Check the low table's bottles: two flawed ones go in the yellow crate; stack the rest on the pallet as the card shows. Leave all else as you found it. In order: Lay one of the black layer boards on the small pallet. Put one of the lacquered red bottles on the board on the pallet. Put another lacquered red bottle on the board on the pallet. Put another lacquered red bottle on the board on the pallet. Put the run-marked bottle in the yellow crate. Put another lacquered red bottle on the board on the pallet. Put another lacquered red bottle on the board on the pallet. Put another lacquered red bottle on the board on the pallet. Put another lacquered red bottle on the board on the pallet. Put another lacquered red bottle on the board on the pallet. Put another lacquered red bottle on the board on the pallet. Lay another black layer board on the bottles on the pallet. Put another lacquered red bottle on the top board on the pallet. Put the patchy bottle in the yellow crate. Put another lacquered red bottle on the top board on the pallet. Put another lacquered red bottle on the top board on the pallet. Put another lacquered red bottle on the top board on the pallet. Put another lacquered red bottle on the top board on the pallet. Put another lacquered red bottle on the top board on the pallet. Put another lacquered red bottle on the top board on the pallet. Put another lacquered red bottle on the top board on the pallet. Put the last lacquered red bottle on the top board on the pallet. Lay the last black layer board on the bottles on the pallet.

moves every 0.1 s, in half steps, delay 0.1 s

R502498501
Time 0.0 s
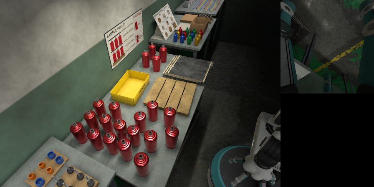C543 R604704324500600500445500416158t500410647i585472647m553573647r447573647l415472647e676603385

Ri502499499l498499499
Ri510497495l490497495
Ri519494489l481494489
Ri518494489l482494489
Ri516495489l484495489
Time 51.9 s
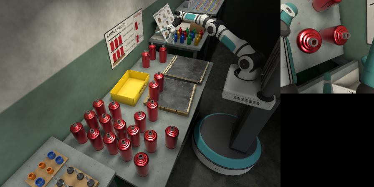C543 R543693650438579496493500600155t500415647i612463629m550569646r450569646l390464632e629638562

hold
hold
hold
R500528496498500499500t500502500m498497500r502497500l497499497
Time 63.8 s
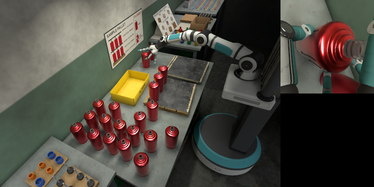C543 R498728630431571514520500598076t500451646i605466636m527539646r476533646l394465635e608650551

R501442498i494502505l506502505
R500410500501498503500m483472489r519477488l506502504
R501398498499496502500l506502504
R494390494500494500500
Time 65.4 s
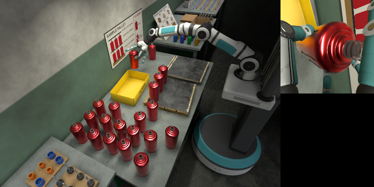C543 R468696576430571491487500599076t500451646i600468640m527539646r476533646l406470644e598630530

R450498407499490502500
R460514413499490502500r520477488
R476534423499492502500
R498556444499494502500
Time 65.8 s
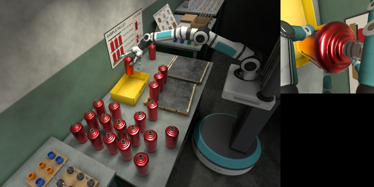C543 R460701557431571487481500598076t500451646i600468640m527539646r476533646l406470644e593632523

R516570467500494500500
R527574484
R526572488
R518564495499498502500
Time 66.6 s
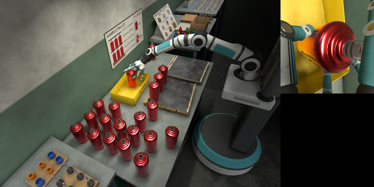C543 R464727553431571485478500598076t500451646i600468640m528539646r477533646l406470644e591638523

hold
hold
R502498501t500517496m490485496r510488496
R502496501t500501500m499500500r499500500
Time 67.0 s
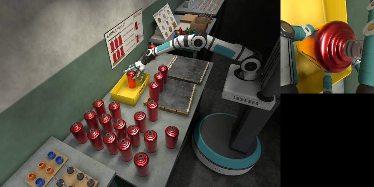C543 R464727553431571485478500598076t500450646i600468640m528539647r477533646l406470644e591638524

R503494499t500499500m500501500
R504490500r500501500
R504472500502500501500t500500499r500500499
R502450501m501500500r500501500
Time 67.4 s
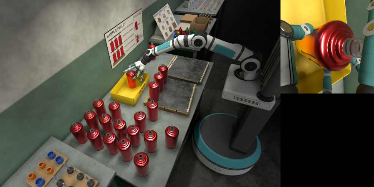C543 R465725553431571485478500598080t500448646i600468640m528541647r476535646l406470644e591637523

R499430502500494500500t500496500i501500499m503503500r497504500l499500499
R496420507500486500500t500491501i507498495m505506500r492510501l490497493
R492412516499478502500t500487501i510497492m506508500r488516500l489496493
R494412527499476502500t500488501m507509500r489514500l487496491
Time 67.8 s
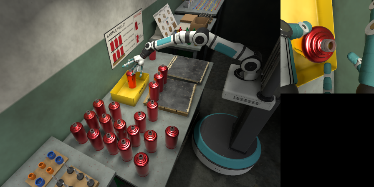C543 R463706555433570477467499594102t500438647i606466635m534547647r467546647l397467638e593634525

R513432551499490502500t500490500i507497494m507509500r491512500l489496491
R533454571499506502500t500490500i505498496m507510500r493509500
R545470583498516503500t500490500m507510500r493509500l495498495
R549478590500522504500t500489500m507510500r493509500l497499497
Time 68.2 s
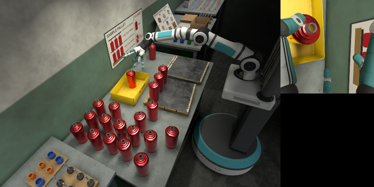C543 R469697571431569480472500596130t500425647i611464631m542558647r458558647l389464631e597633530

R553484593501526503500t500489500i502499498m507509500r493509500
R553482593499526502500t500490500m507509499r493509499
R553482593499526502500t500493500i502499498m507509499r493509499
R551484594501526503500t500493500
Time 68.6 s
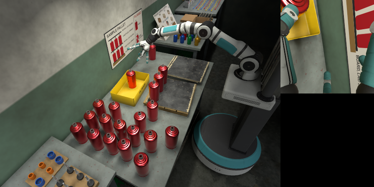C543 R479694589427568492489500599154t500414647i613463629m549568647r451568647l388463629e604626535

R551484592501526503500t500497500
R551484592501526503500t500500499
R551486592501526503500t500502500
R551488592501526503500t500501500
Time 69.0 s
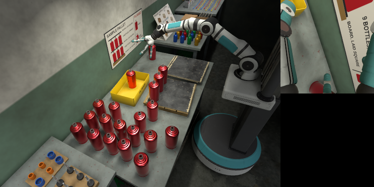C543 R489691610425566506508500600158t500412647i613463629m552572646r448572646l388463629e609623540

R551488592502528504500
R551488592502528504500
R551490592501528503500
R550492593501528503500
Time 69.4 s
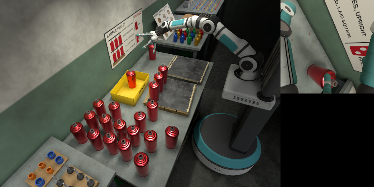C543 R500689631427565522528500596158t500412647i613463629m552572646r448572646l388463629e614624545

R550492593502528504500
R551492592502528504500
R551492592503528502500
R547494587503526502500
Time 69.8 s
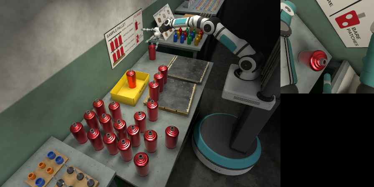C543 R511688652431563537547500588158t500412647i613463629m552572646r448572646l388463629e617629550

R539494570502522501500
R528494549502518501500
R516496524
R506496506
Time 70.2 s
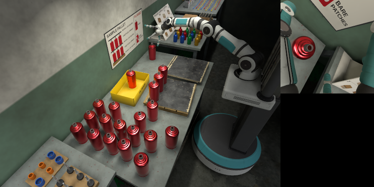C543 R517688664436562546558500581158t500412647i613463629m552572646r448572646l388463629e618634554

R501498498
hold
R501502498t500501500m498498501r502498501
R501524498499500502500t500505500m496495501r504495501
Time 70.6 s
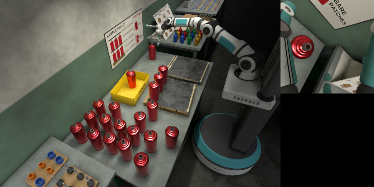C543 R517688664436562546558499581158t500412647i613463629m552572646r448571646l388463629e618635554

R501550498t500508499m494492500r506492500
R501576498t500510500m494491500r507491500
R501590498t500509500m494491500r506491500
R501598498t500508500m494492500r506492500
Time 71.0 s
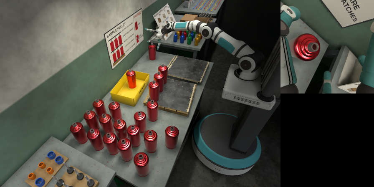C543 R517706664436562546558500581134t500424647i613463629m544560647r456560647l388463629e616641556

R501594498t500506500m494491500r506491500
R502584497t500506500m494491500r507491500
R502572497t500506500m493491500r507491500
R501556498t500507500m493491500r507491500
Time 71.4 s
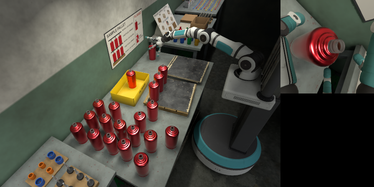C543 R517724664436562546558500581111t500432647i613463629m536550647r464550647l388463629e615652558

R501542498t500508500m493491500r507490500
R501520498t500508500m493491500r507490500
R502506497t500509500m493491500r507490500
R502498497t500508500m500500499r507490500
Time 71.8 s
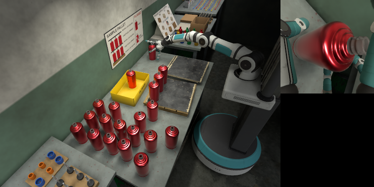C543 R516728664436561546558500581091t500441647i613463629m531543647r471540647l388463629e615657558

R502500497t500509500r504495500
Rt500509500r500499500
R502498497t500510500m501501500
R502498497t500504500r501498500
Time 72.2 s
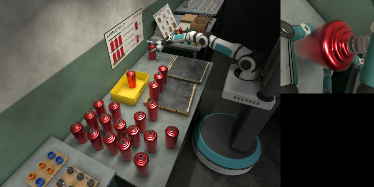C543 R517729664436562546558500581084t500450647i613463629m532544646r474537647l388463629e615657558

Rt500511497i498501502m493490499r508488496l502501502
Rt500524492i496502504m485479495r515478491l505502505
R501498498t500533486i493502506m480472490r520472486l506502505
R501498498i493502506m481475490l506502505
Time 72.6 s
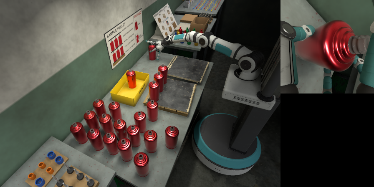C543 R517729664436562546558500581079t500452646i610465632m530542646r475535646l391465633e615657558

Rt500534486i493502505m481474490r519472487l506502505
R501494498i494502505l506502505
R503474495i494502505l506502504
R508448491i494502504l506502504
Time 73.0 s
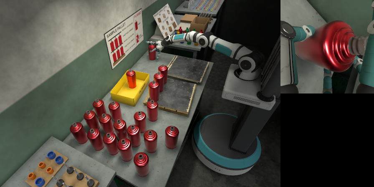C543 R517727663436562545558500581078t500453646i601467639m528542646r475535646l400467639e615655558

R525426483501498503500i497501502m483473490l504501503
R545422470502494501500i498501501l506502503
R559434452500492500500i497501502l504501502
R562448440500490500500l501500501
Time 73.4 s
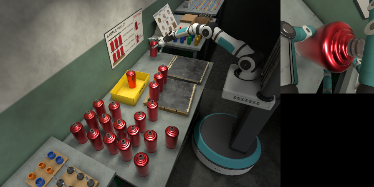C543 R526713656434561543555500584078t500453646i597468642m528542646r475535646l405469643e620632555

R562468425500488500500i497501502l503501501
R557482413500486500500
R556492405498486499500m484472490l498499498
R554494404498486499500
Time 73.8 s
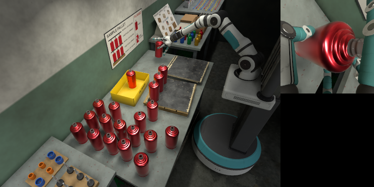C543 R537710640431561538548500588078t500453646i595469643m528542646r476535646l410471646e627613547

R555496402499484502500
R554498404499484502500
R554498404500484500500
R554496404500484500500
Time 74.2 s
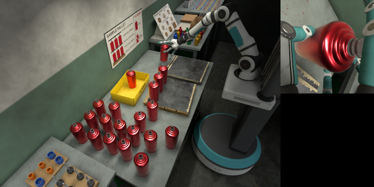C543 R548709619427561530538500593078t500452646i595469643m528542646r476535646l406469644e634600539

R554496404498484499500
R554496404498484499500
R553496406499484502500
R553496406499484502500
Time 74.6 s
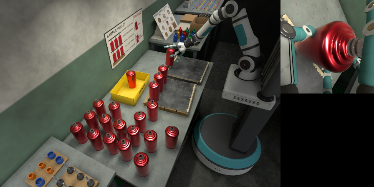C543 R560709599424561522528500596078t500452646i595469643m529542646r476535646l406469644e641591530

R554496404500484500500
R552496403500484500500
R548496402497482501500
R542498401497482501500
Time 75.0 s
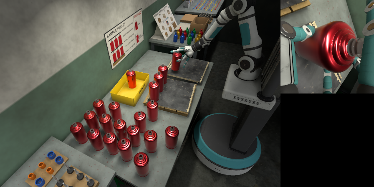C543 R571709578422561513516500599078t500452646i595469643m529542646r476535646l406469644e648585522

R522498398499478502500
R499496397499474502500
R473496400500472500500
R453498406500470500500
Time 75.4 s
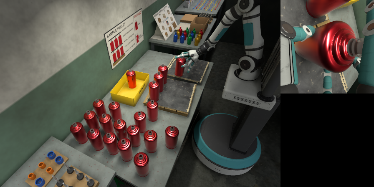C543 R571709556421562500499499600078t500452646i595469643m529542646r476535646l406469644e649582514

R444498417497470501500
R445500427497472501500
R452510448499480502500
R466526476499490502500t500533487m484472490r517472487
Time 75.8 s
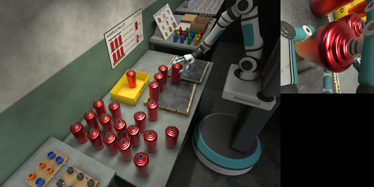C543 R559710540423562485481500598078t500452646i595469643m529542646r476535646l406469644e643583513

R480532494499496502500
R490530501
R499518502
hold
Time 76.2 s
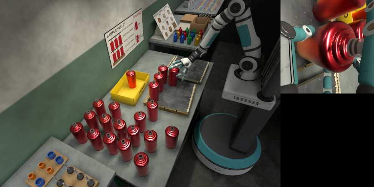C543 R556716539423561483479500598078t500452646i595469643m529542646r476534646l406469644e637587518

hold
hold
R502498501t500531489m485474491r515475489l495499497
Rt500515496m493488497r507488496l498499499
R502496501t500499500m500500501r500500501l501500500
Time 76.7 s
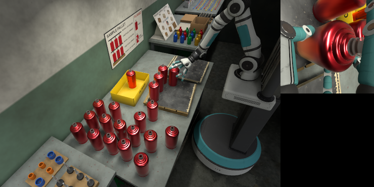C543 R556716539423561483479500598078t500452646i595469643m529541646r476534646l405469643e637587518

R502492501m500501500r500501500l502500501
R503474499m500501500r500501500
R503452499t500501499m501500499r500501499l502501502
R503434499t500499500i503499498m502501500r498502500l498500499
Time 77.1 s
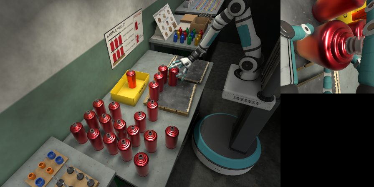C543 R556711540423561483479500598081t500450646i595469643m530543647r476536647l406469644e640584515

R501422498t500494500i507498496m504504500r495506500l493498495
R498410496501500498500t500490500i510497493m505507500r491511500l489497493
R495402492500500496500t500489500i509497493m507508500r490512500l485495489
R490398486t500489501i508497494m507509500r490512500l488496491
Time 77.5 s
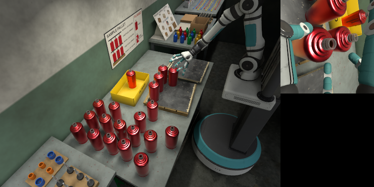C543 R556695539423562484479500598096t500443646i602467638m534548647r470543647l402468641e653578502

R486402481500498496500t500489501i508497493m507509500r492511500l493498494
R487422483t500489500i507498494m507509500r492510500l496499496
R490444486501500498500t500489500m507510500r493510500l495498495
R494470494t500489500m507510500r493510500l494498495
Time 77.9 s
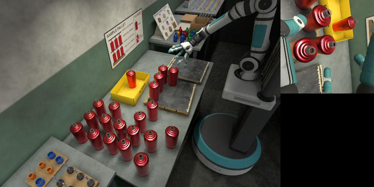C543 R553677535425564484479500598125t500429647i611464631m542558647r459556647l393465634e662576492

Rt500488500m507510500r493509500
R502498501t500489500m507509500r493509500
Rt500491500m505506500r495507500
Rt500497500m502502500
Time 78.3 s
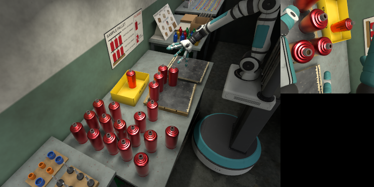C543 R552675535425565484479499598155t500414647i612464630m551571647r451568647l387463629e663576491

hold
R502500501m499498500
hold
hold
hold
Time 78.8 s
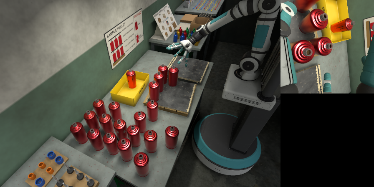C543 R552675535425564484479500598158t500413647i612464630m551570647r449570647l387463629e663576491

B500502500
B500508500
R502500501 B500517500
B500526500
B500534500
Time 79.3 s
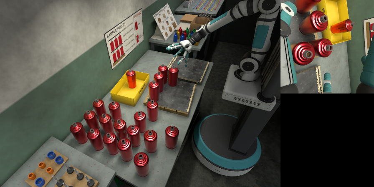C543 R550675530425564484479500598158t500413647i612464630m551570647r449570647l387463629e659576486

B501542500
B501549500
R499498497 B500554501
B500559501
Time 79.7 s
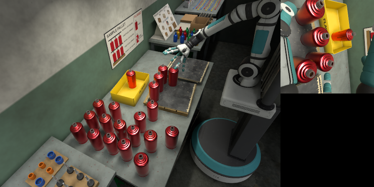C543 R541675514425564484479500598158t500413647i612464630m551570647r449570647l387463629e650576468

B500563500
B501566500
B501568501
B501568501
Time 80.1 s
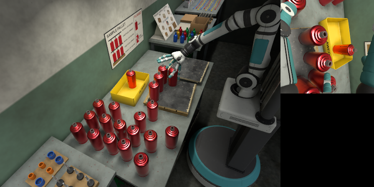C543 R526675486425564484479500598158t500413647i612464630m551570647r449570647l387463629e636576443

B500567500
B500564500
B500561500
B500557500
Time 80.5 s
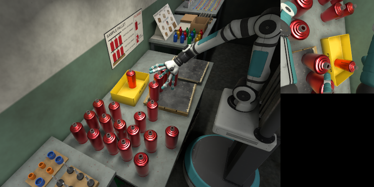C543 R514675464425564484478499598158t500413647i612464630m551570647r449570647l387463629e623576418

B501552500
B501545501
B500538501
B500530500
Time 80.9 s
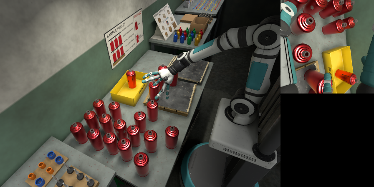C543 R503675443425565484478499598158t500413647i612464630m551570647r449570647l387463629e613576400

B500521500
B500512500
hold
hold
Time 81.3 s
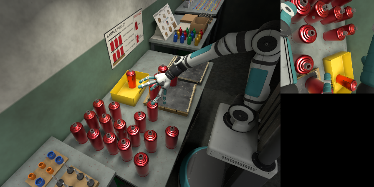C543 R500675438425564484478499598158t500413647i612464630m551570647r449570647l387463629e610576395

hold
hold
R477504507501500498500
R450510518499500497500
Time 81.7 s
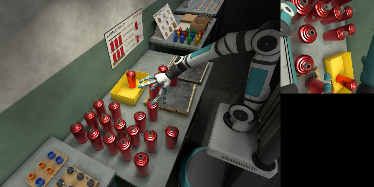C543 R500675438425565484478499598158t500413647i612464630m551570647r449570647l387463629e609576396

R425518528499500497500
R413522532500500496500
R409522532
R409520532501500498500
